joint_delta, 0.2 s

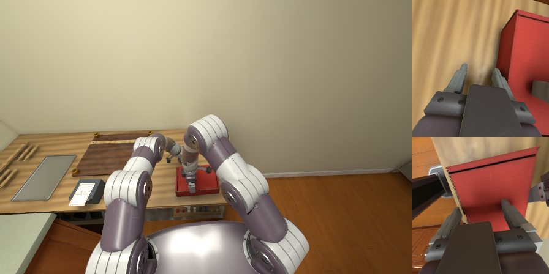R joints -33 57 -5 108 2 20 -58, 397 31 87, -2 0 -100, 100 -1 -2, 94. L joints -5 65 27 52 51 46 -125, 549 21 42, -1 -56 -83, -100 0 1, 60. Torso joints 876. Base. Camera 24 -6 851, 67 -6 -74, -9 -100 0

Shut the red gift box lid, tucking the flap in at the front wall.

R509514496478541537455500 L522487499507486514495500 B500500500
